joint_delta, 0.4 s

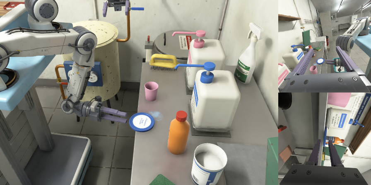R joints -51 96 111 62 -103 114, 658 -51 3, 99 -15 -1, 1 1 100, 26. L joints 47 37 118 54 101 16, 579 225 328, 17 -98 -7, -98 -17 -7, 80. Torso joints 748. Camera 834 -744 744, -12 75 -65, 99 16 0

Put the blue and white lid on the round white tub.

R512502497485491498500
